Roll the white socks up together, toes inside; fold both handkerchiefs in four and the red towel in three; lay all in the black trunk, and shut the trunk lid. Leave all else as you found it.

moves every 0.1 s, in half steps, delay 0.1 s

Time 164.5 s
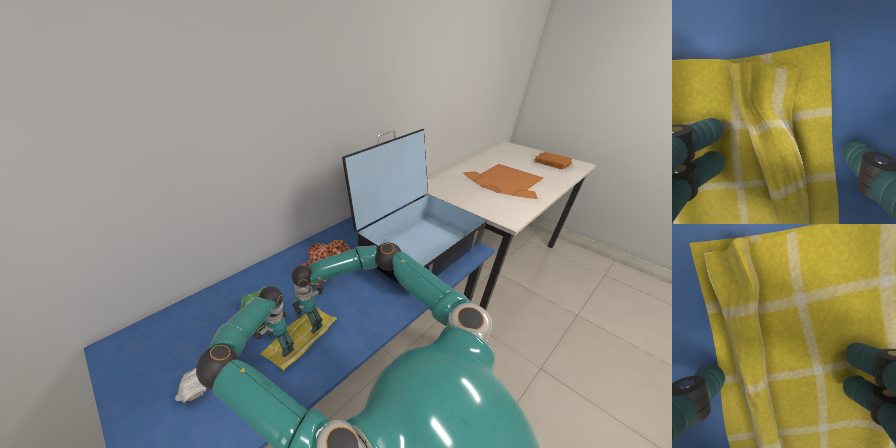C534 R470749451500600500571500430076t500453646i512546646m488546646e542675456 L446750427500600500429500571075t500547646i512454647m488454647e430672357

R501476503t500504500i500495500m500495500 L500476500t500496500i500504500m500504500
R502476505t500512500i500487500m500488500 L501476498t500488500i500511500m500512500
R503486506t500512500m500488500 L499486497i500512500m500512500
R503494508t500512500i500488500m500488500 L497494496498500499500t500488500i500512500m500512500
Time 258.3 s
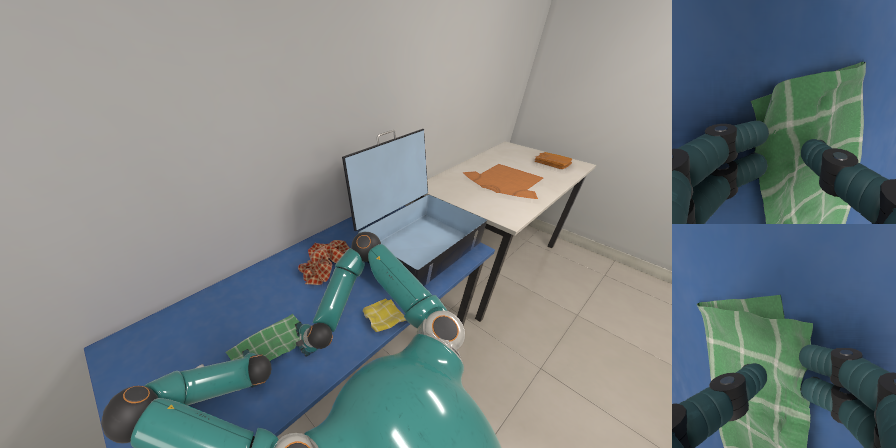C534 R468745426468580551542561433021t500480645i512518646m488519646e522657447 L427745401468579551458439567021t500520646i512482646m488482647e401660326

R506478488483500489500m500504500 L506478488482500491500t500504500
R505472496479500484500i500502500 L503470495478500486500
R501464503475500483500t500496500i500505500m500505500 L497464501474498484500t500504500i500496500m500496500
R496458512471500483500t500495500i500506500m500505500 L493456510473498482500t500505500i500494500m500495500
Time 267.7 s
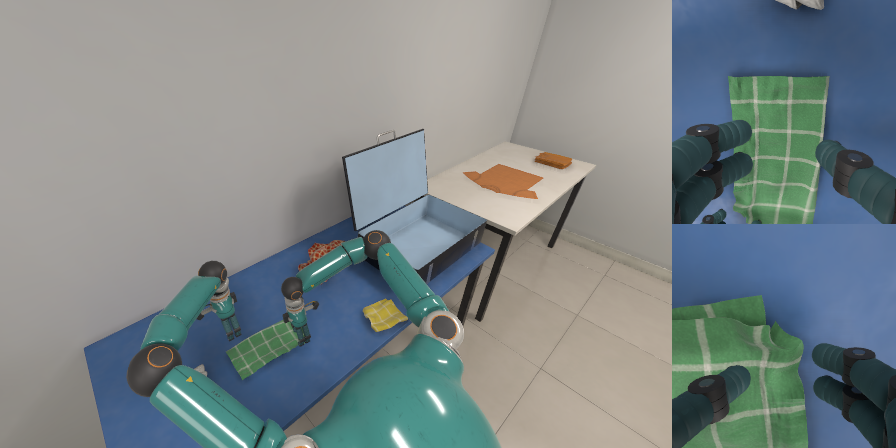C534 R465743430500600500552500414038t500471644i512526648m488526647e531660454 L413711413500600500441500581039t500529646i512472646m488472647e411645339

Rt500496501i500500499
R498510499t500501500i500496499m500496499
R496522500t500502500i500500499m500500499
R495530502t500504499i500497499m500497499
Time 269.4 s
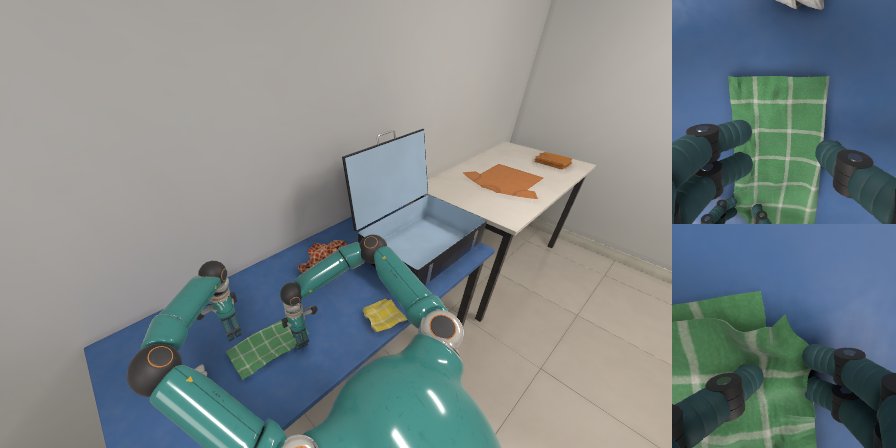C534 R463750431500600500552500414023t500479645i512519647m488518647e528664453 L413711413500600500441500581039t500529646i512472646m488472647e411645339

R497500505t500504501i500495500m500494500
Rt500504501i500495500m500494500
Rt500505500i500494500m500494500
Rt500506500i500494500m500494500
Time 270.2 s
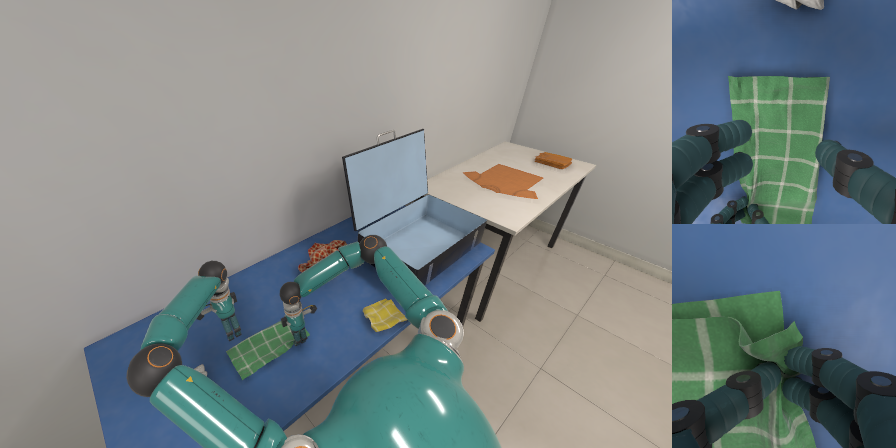C534 R462750432500600500552500414000t500490646i512507647m488506648e528664453 L413711413500600500441500581039t500529646i512472646m488472647e411645339

Rt500506500i500494499
Rt500502499i500497499
Rt500514493i500488494m500487494
R499498502t500526485i500478488m500477488
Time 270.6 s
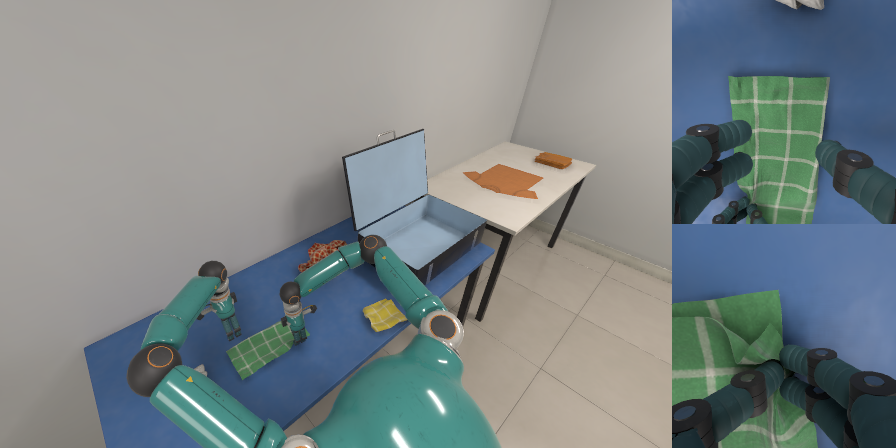C534 R462749432500600500552500414000t500492646i512505648m488503648e528664453 L413711413500600500441500581039t500529646i512472646m488472647e411645339

R497488505t500534476i500471482m500471481
R496478507t500533477i500472483m500472482
R494476508
R494476508
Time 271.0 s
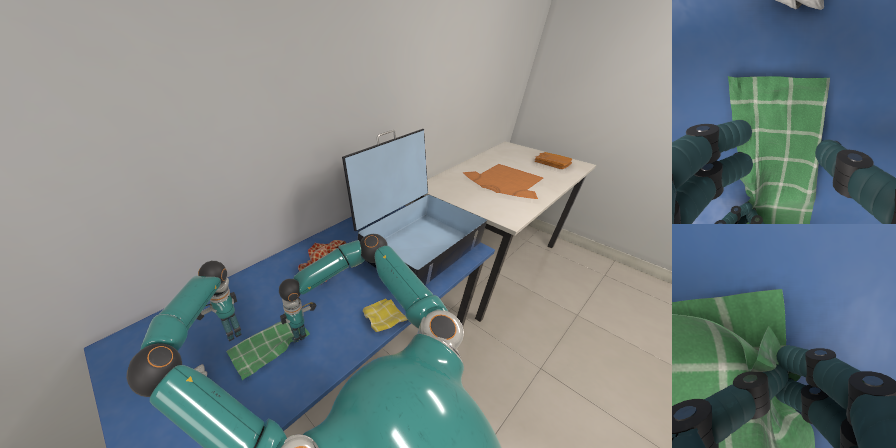C534 R462746433500600500552500414000t500494645i512504647m488501647e529663453 L413711413500600500441500581039t500529646i512472646m488472647e411645339

R494476508
R495482504
hold
hold
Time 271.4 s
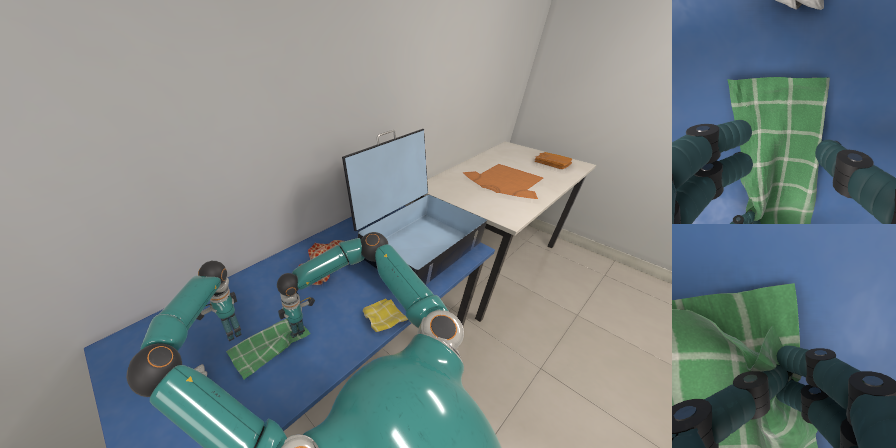C534 R461742434500600500552500414000t500494645i512504647m488501647e529661453 L413711413500600500441500581039t500529646i512472646m488472647e411645339

R498498504502500501500
R494492515508496506500
R491486527515492510500
R490482533519490512500
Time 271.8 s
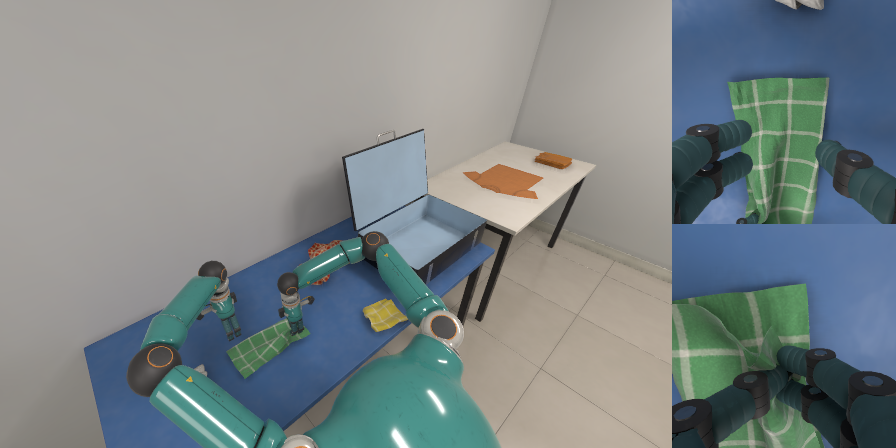C534 R460741436497600504553505415000t500494645i512504647m488501647e529661453 L413711413500600500441500581039t500529646i512472646m488472647e411645339

R489480535520490513500
R487480534520490513500
R488482532519492512500
R493490521511496508500
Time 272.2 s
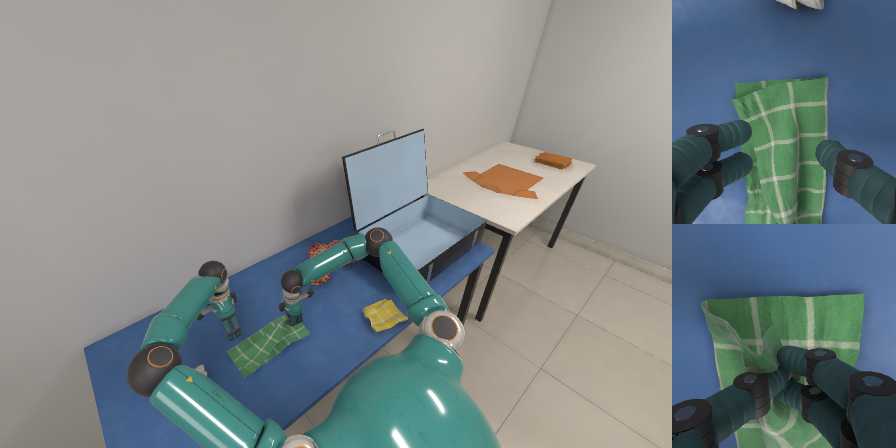C534 R457737444487598518558522421000t500494645i512504647m488501647e532657453 L413711413500600500441500581039t500529646i512472646m488472647e411645339

hold
hold
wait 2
R498510490510498507500e495488493
R498522478521498516500e488488489
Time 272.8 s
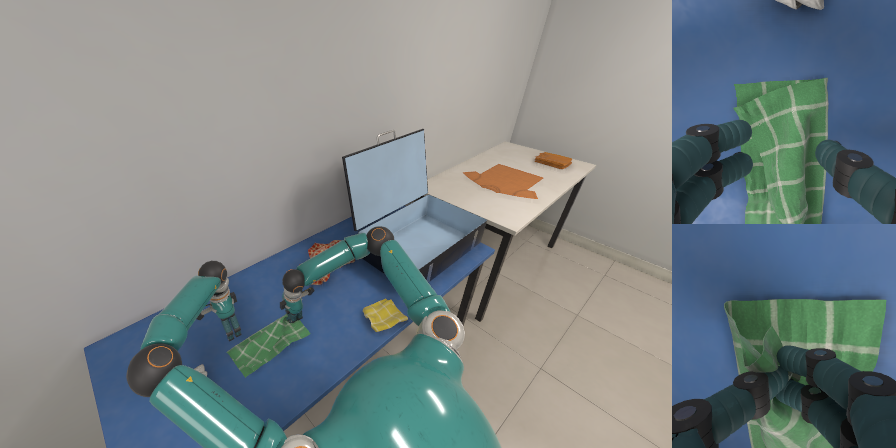C534 R456736446484597521558526423000t500494645i512504647m488501647e533656453 L413711413500600500441500581039t500529646i512472646m488472647e411645339

R499528472527498518500t500531478
R498528474526498520500
R503528477522498518500
R508528480521498516500
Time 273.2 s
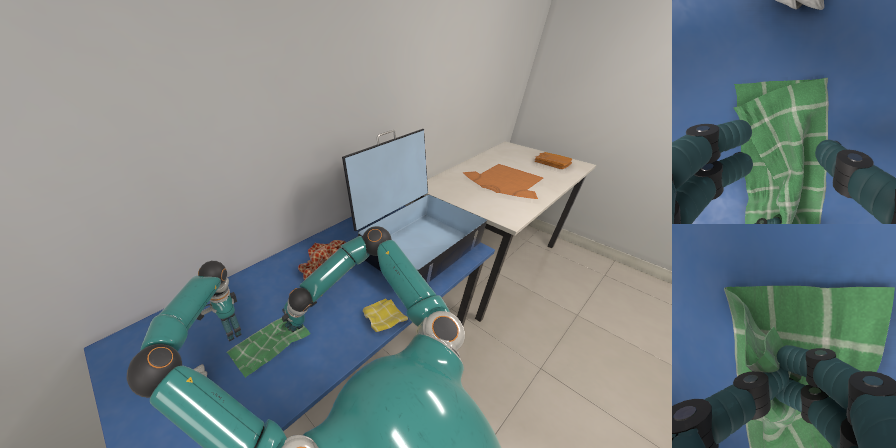C534 R456742440470588538554548431000t500494645i512504647m488501647e529656451 L413711413500600500441500581039t500529646i512472646m488472647e411646339

R514526487518500514500
R515522492512500511500
R517516502508500506500
R515510506m500474483
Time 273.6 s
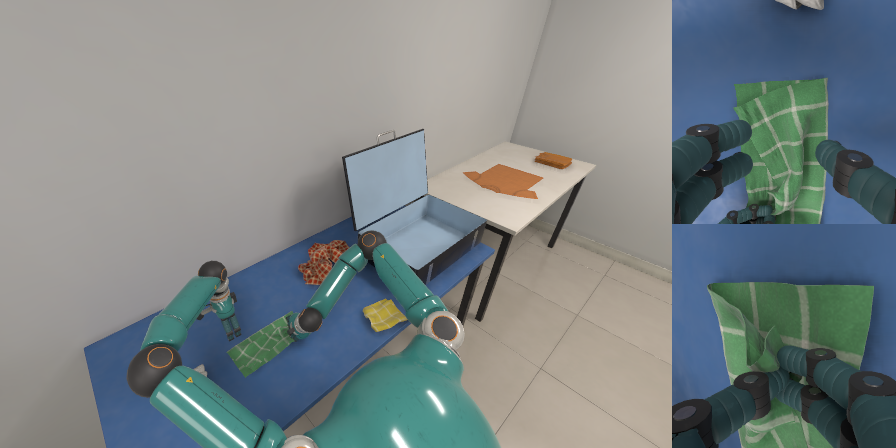C534 R458747438463580547549560437000t500494645i512504647m488501647e527659451 L413711413500600500441500581039t500529646i512472646m488472647e411646339

R511504506502500501500
hold
hold
hold
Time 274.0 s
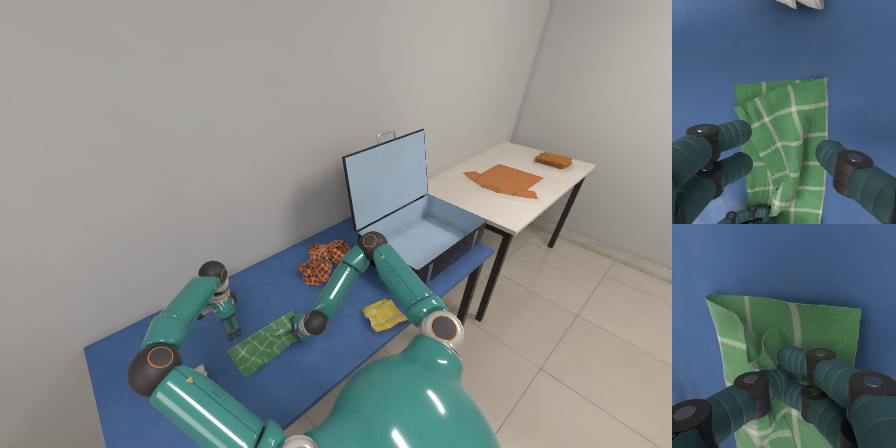C534 R460748439462579548549562438000t500494645i512504647m488501647e528660452 L413711413500600500441500581039t500529646i512472646m488472647e411646339

Rt500530479
Rt500521486i500482489m500483489
Rt500503496i500499496m500502496
Rt500489501i500511500m500515500
Rt500486502i500513500m500517500
Rt500486503i500512501m500515501
Rt500494501i500506501m500506501
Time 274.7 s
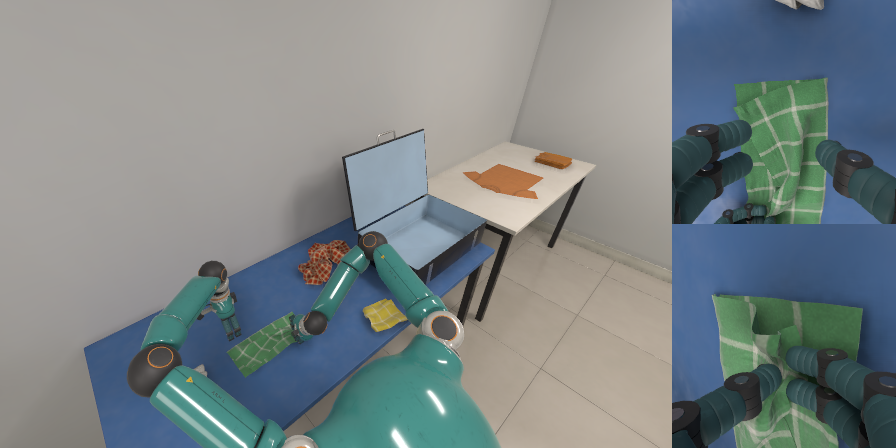C534 R460748439462579548549562438013t500484645i512514646m488514646e528660452 L413711413500600500441500581039t500529646i512472646m488472647e411646339

Rt500499500i500501500
Rt500501500
Rm500499500
Rt500501500
hold
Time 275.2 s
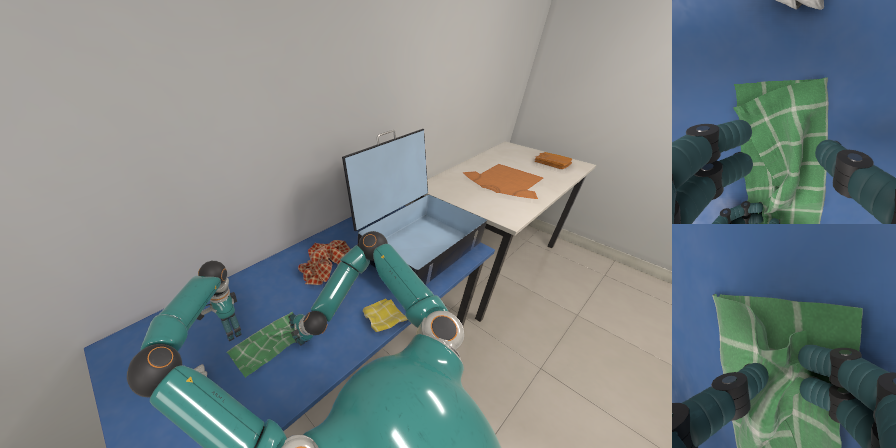C534 R460748439462579548549562438018t500482646i512517646m488517647e528660452 L413711413500600500441500581039t500529646i512472646m488472647e411646339

hold
R504500497487500491500e507486499
R510500494474500480500
R512498490472500476500
R513500489471500478500
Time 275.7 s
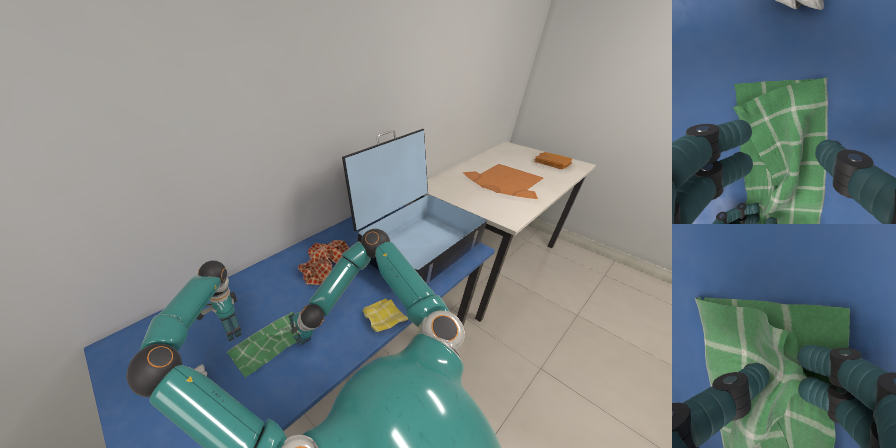C534 R462748438470587539554549432018t500482646i512517646m488517647e530658452 L413711413500600500441500581039t500529646i512472646m488472647e411645339

R513498489473500482500
R517498489479500484500
R518496487484500487500
R518494487486500488500t500496500i500504500m500504500
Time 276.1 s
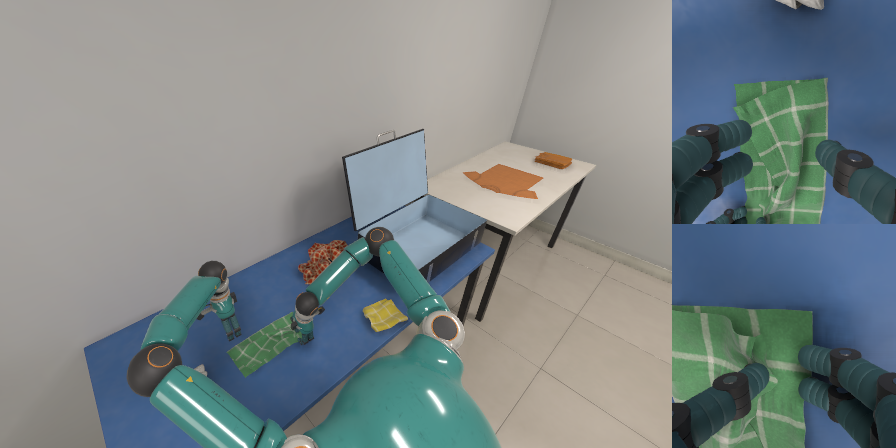C534 R465748435482596523559529425018t500482646i512517646m488517647e533657454 L413711413500600500441500581039t500529646i512472646m488472647e411645339

R517486489486500488500t500494500i500506500m500506500
R514474491486500488500e510484498
R504458500486500488500
R495446509486500488500t500497500i500504500m500504500
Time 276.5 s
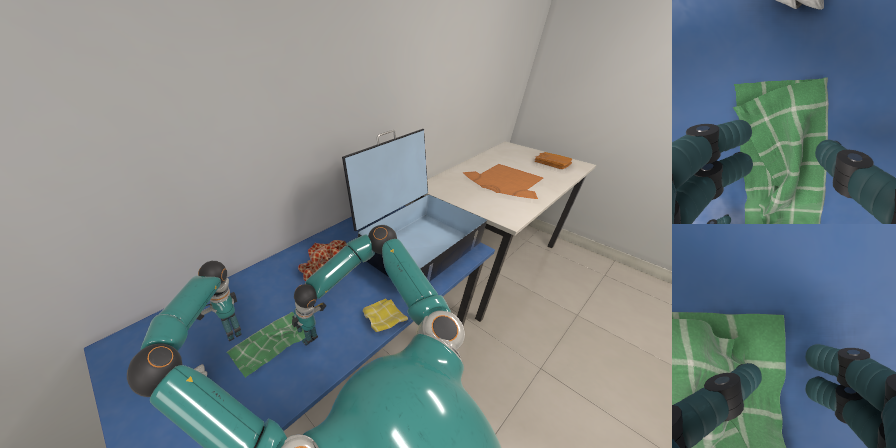C534 R468744433490599513561516423028t500477646i512522646m488522647e535655454 L413711413500600500441500581039t500529646i512472646m488472647e411646339

R481434524487502491500t500495500i500506500m500506500
R469428538489502492500t500495500i500505500
R460422551489500490500
R456424554490500493500
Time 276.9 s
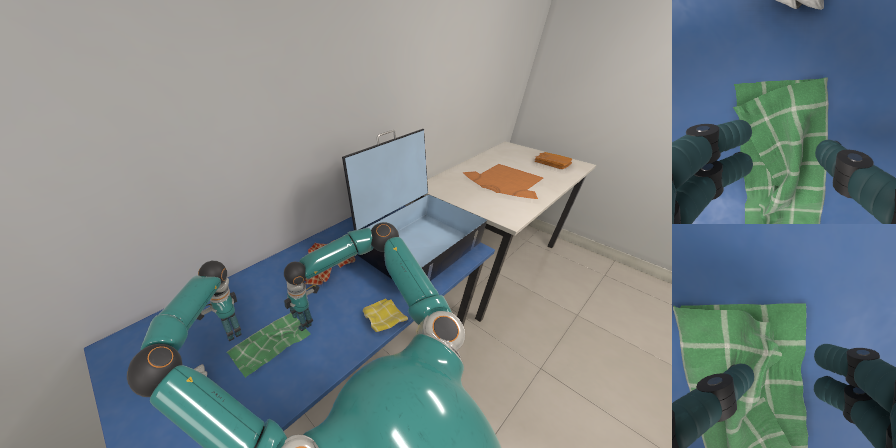C534 R464729439497600503561504421039t500472646i512528646m488527647e536652453 L413711413500600500441500581039t500529646i512472646m488472647e411646339

R471452534493500496500
R489484512
L500500500
R500500500
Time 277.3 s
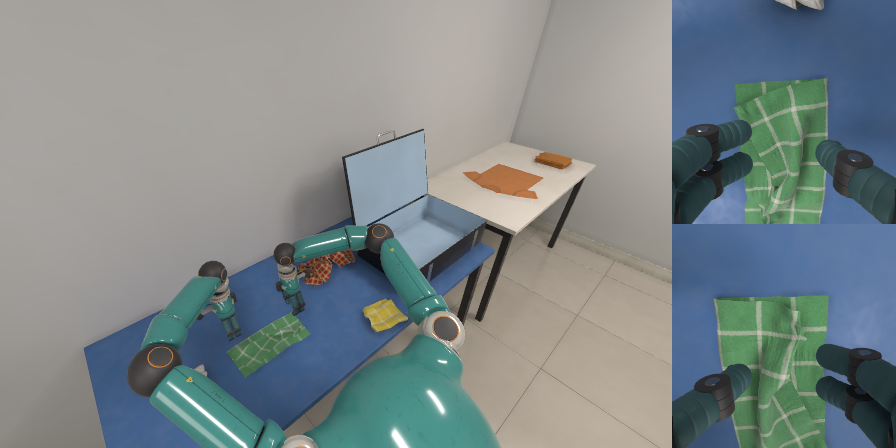C534 R459721445500600499562499421040t500471646i512528646m488528647e532652451 L413711413500600500441500581039t500529646i512472646m488472647e411646339

R503504499t500505500i500496500m500496500 L501506498500498500500t500495500i500504500m500504500
R511528492i500495500m500495500 L511540488500496500500m500505500
R521554482t500501500i500499500m500499500 L521578473500494500500i500505500m500504500
R524566476501498498500t500508498i500495499m500494499 L527596466500492500500t500493498i500505499m500505499
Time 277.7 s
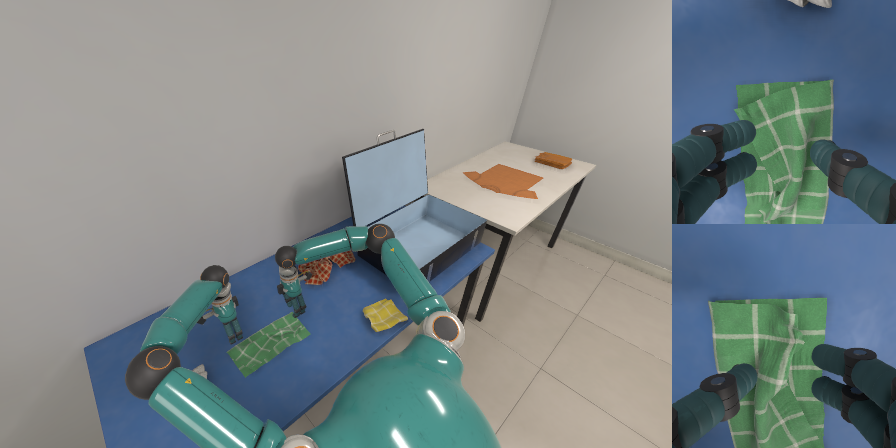C534 R460725443500600499562500421033t500475646i512525646m488525647e533653452 L415717411500600500440500580032t500525646i512475646m488476647e410646338

R524566476t500501500i500498500m500499500e505514507 L527596466500492500500t500499500i500501500m500501500e485522490
R524566476t500506498i500496499m500495499 L527596466500492500500t500501500e488522496
R523560478t500498501i500500501m500501501 L526590468500494500500e489526499
R516538486 L517558480m500499500e493520501
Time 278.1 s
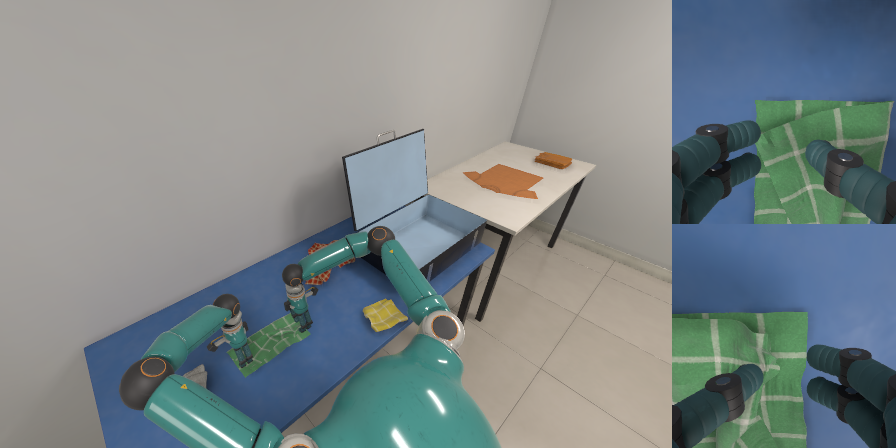C534 R466740438501600500562499422026t500479645i512522646m488521646e534658454 L421740403499600500435500576028t500523645i512477646m488478646e406653336

Rt500497501 Le498504499
R500500500m500501500
hold
R500502500 L498502499
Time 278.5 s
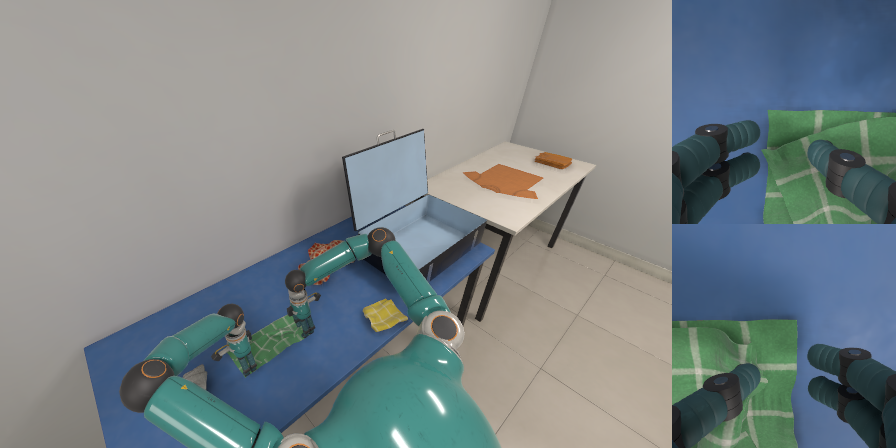C534 R467742437500600500562500422030t500476646i512523647m488523647e534658455 L422742402500600500435500576029t500524645i512477646m488477646e406654336

R505512498 L498512499
R513522498 L498522499
R514526498 L498526499
R511522501 L499524497
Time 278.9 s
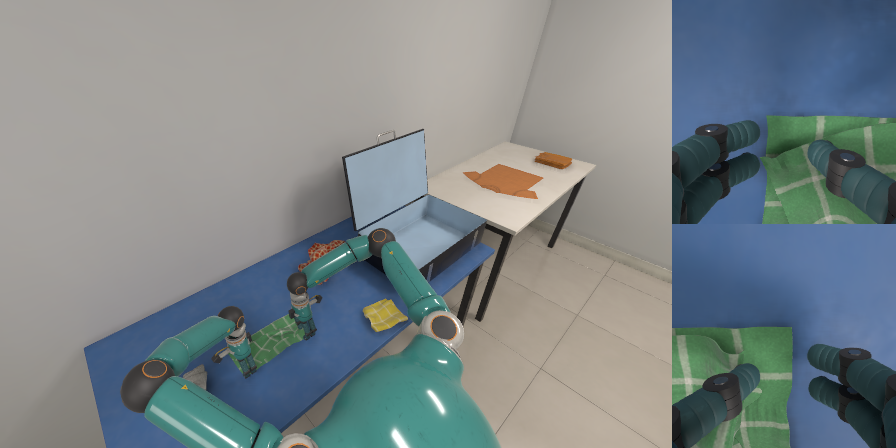C534 R469745437500600500562499422030t500476646i512523647m488523647e535659455 L422745402500600500435500576029t500524645i512477646m488477646e406655336

R505520503 L499520497
R499516506 L498514499
R495514509 L500512500
R494510508 L500512500
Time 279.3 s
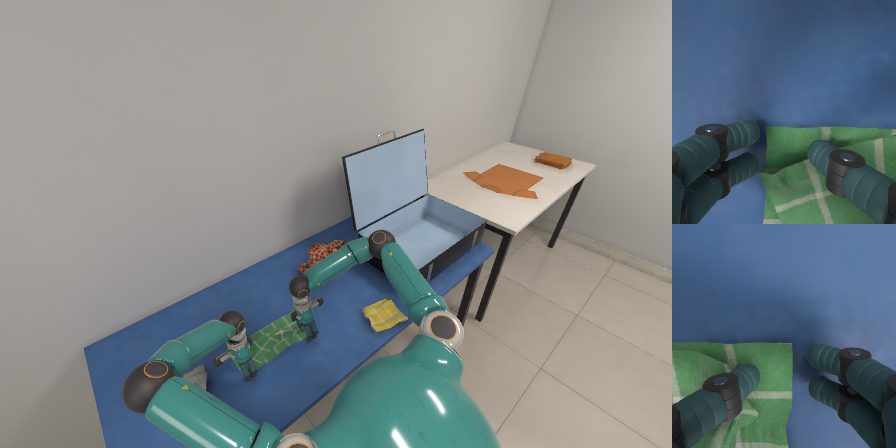C534 R469749438500600500562499422030t500476646i512523647m488523647e535661456 L422749402500600500435500576029t500524645i512477646m488477646e405657337

R495506504
R498502504502500501500
R499502502m500499500
hold
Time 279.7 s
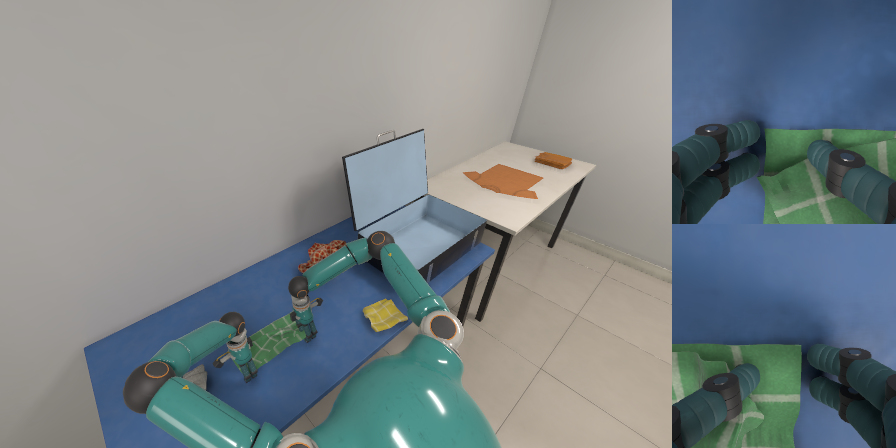C534 R468750438500600500562500422030t500476646i512523647m488524647e535662456 L422750402500600500435500576029t500524645i512477646m488477646e405658337

R500502500500500500500t500504500i500495500m500495500 Lt500497500i500503500m500503500
Rt500505500i500494500m500494500 Lt500496500i500504500m500504500
Rt500505500i500494500 Lm500504500
Rt500505500i500494500m500494500 Lt500496500i500504500m500504500
Rt500505500i500494500m500495500 Lt500496500i500504500m500504500
